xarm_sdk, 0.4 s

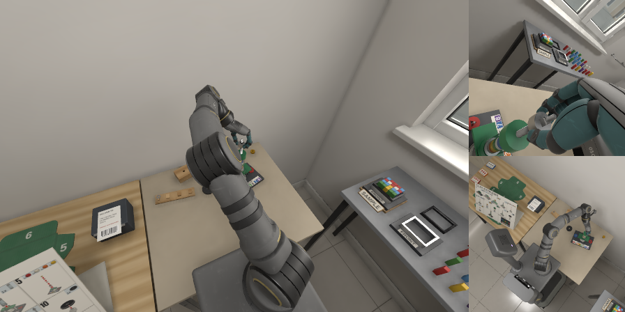R 485 -111 237, 0 -4 -100, -68 -73 3, 18, tips 14 23 104, 18 54 105, 3 53 105. Base. Camera 12 127 750, 62 -27 -74, -40 -92 0
arm.set_servo_cartesian([485.1, -111.5, 237.0, 178.2, -1.8, -42.7])
arm.set_gripper_position(191)
arm.move_thumb(13.7, 22.6, 104.2)
arm.move_index(18.5, 54.1, 105.4)
arm.move_middle(3.5, 52.6, 104.8)
base.move(0.0, 0.0, 0.0)

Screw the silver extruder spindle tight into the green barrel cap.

arm.set_servo_cartesian([485.5, -111.9, 237.8, 178.2, -1.5, -42.4])
arm.set_gripper_position(177)
arm.move_thumb(13.3, 22.1, 104.2)
arm.move_index(18.5, 54.3, 105.5)
arm.move_middle(3.4, 52.6, 104.9)
base.move(0.2, -0.1, 0.0)
